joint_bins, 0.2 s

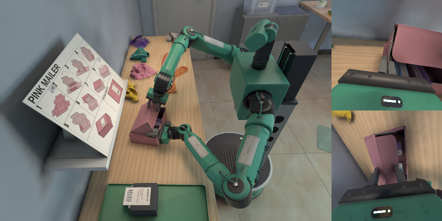R joints 117 -4 -108 78 -79 76 -2, 620 133 966, 34 -5 -94, -93 15 -34, 44. L joints 72 66 -88 127 -2 -53 88, 633 267 896, 96 -14 -25, -15 -99 0, 2. Torso joints 497. Base. Camera 448 939 1734, 9 -71 -70, -100 -7 -5

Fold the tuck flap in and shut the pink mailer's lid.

127 128 128 126 128 129 126 78 128 128 128 128 128 128 128 0 128 128 128 128
